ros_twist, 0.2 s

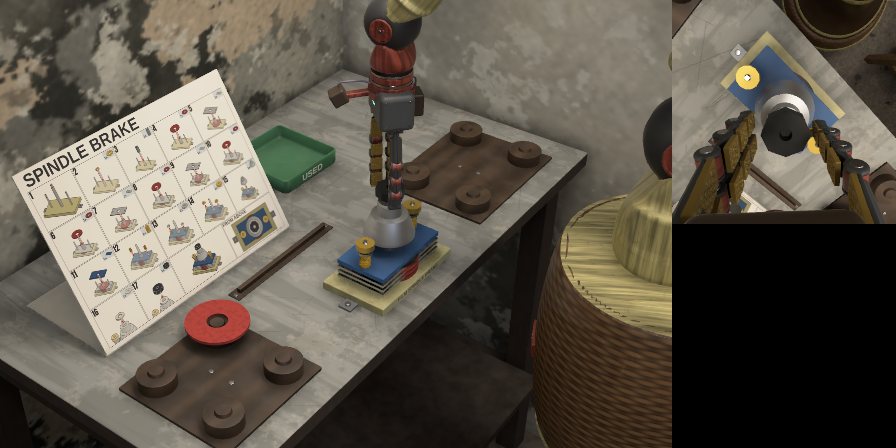R 451 -113 171, 0 1 -100, -39 92 1, 59. Base. Camera 223 1225 1072, 19 -79 -58, -97 -22 -1

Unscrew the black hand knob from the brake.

twist: {linear: {x: 0.000, y: -0.002, z: -0.001}, angular: {x: -0.04, y: 0.00, z: -1.57}}
gripper: {position: 0.033}
cmd_vel: {linear: {x: 0.000, y: 0.000}, angular: {z: 0.00}}
